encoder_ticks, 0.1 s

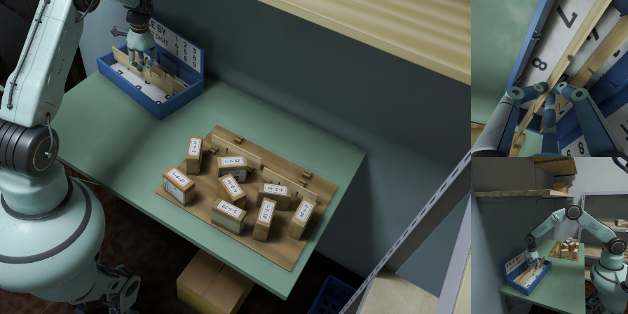R joints -15 42 82 -1 53 26, 549 149 95, -5 0 -100, 98 -19 -5, 0, tips 0 -10 146, 6 4 146, -5 4 146. Torso joints 310. Base. Camera -302 -671 1047, 57 28 -78, 53 -85 8
1881,2526,2985,2041,2653,2343,0,0,-10,146,6,4,146,-5,4,146,310,0,0,2048

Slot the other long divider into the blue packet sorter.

1881,2546,2985,2037,2634,2347,9,0,6,137,-13,-7,132,14,-8,132,310,0,0,2048
